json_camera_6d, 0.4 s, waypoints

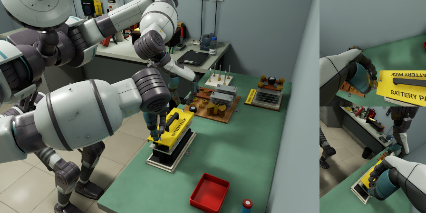R -9 83 815, 5 84 54, 21 -54 82, 16, tips 21 39 153, 34 75 154, 9 76 154. L 92 -27 974, 5 83 55, -100 8 -3, 17, tips 22 -39 153, 34 -76 154, 9 -77 154. Base. Camera 674, -5 -84 -54
{"right": {"position": [-0.009, 0.083, 0.815], "rotation": [-0.977, -0.070, 0.201, 0.206, -0.540, 0.816], "gripper": 0.016, "thumb": [0.021, 0.039, 0.153], "index": [0.034, 0.075, 0.154], "middle": [0.009, 0.076, 0.154]}, "left": {"position": [0.092, -0.027, 0.974], "rotation": [0.069, 0.544, -0.836, -0.996, 0.081, -0.030], "gripper": 0.017, "thumb": [0.022, -0.039, 0.153], "index": [0.034, -0.076, 0.154], "middle": [0.009, -0.077, 0.154]}, "base": [0.000, 0.000, 0.000]}

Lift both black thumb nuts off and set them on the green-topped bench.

{"right": {"position": [-0.045, 0.107, 0.782], "rotation": [-0.815, -0.280, 0.508, 0.578, -0.464, 0.671], "gripper": 0.000, "thumb": [0.022, 0.049, 0.151], "index": [0.033, 0.070, 0.153], "middle": [0.009, 0.074, 0.153]}, "left": {"position": [0.107, -0.056, 1.019], "rotation": [-0.332, 0.530, -0.780, -0.942, -0.140, 0.306], "gripper": 0.002, "thumb": [0.023, -0.048, 0.150], "index": [0.033, -0.072, 0.153], "middle": [0.009, -0.073, 0.152]}, "base": [0.000, 0.000, 0.000]}
